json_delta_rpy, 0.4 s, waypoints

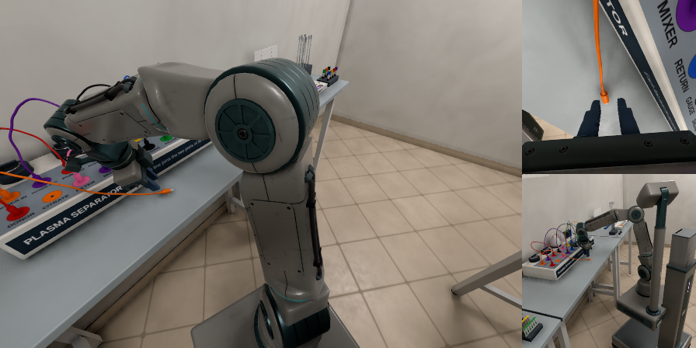R 473 180 61, 22 -24 -94, 96 -10 25, 24. Base. Camera -3 110 452, 64 -35 -69, -49 -87 0

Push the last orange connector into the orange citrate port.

{"arm": {"position": {"x": -0.3, "y": -1.0, "z": -2.3}, "rotation": {"roll": -0.7, "pitch": 0.9, "yaw": 3.3}, "grip": 0.27}}
